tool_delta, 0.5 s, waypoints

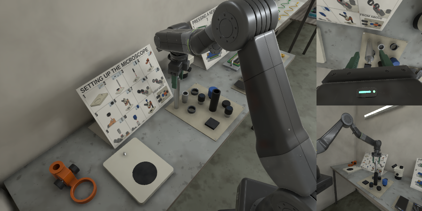R 67 607 740, 0 100 0, 44 1 90, 60. Base. Camera 1564, -2 72 70, 100 3 0

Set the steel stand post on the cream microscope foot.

R500500523500500500500 B500500500
